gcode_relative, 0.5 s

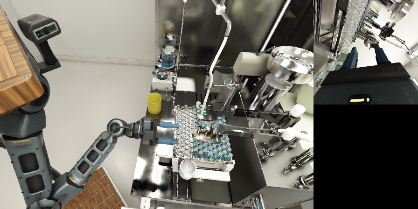R 660 -286 1132, 71 -71 -1, 44 43 78, 50. Camera 399 -500 1686, 41 51 -76, 78 -62 0

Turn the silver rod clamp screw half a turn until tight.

G91 G1 X-5.9 Y6.8 Z-0.7
